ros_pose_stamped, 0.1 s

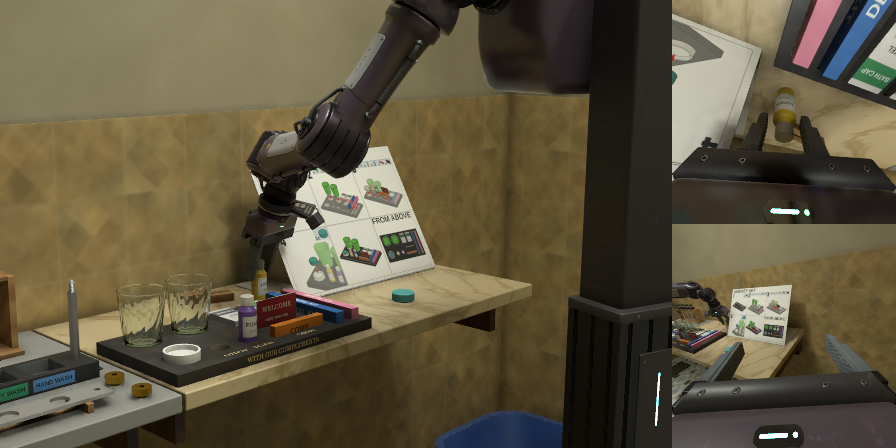R 358 -407 1039, 70 71 -7, 71 -70 -3, 110. L 521 345 864, 26 17 -95, -54 84 0, 42. Base. Camera -1122 1030 1290, 87 -45 -18, -46 -89 0
right_pose: {position: {x: 0.3580, y: -0.4069, z: 1.0389}, orientation: {x: -0.680, y: -0.270, z: -0.625, w: 0.273}}
right_gripper: {position: 0.1100}
left_pose: {position: {x: 0.5210, y: 0.3445, z: 0.8643}, orientation: {x: -0.278, y: 0.947, z: 0.046, w: 0.153}}
left_gripper: {position: 0.0422}
base: {forward: 0.0000, left: 0.0000, turn_left: 0.000}

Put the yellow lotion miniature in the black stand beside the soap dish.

right_pose: {position: {x: 0.3579, y: -0.4071, z: 1.0389}, orientation: {x: -0.679, y: -0.270, z: -0.625, w: 0.273}}
left_pose: {position: {x: 0.5206, y: 0.3449, z: 0.8563}, orientation: {x: -0.278, y: 0.947, z: 0.046, w: 0.154}}
base: {forward: -0.0001, left: -0.0002, turn_left: 0.000}
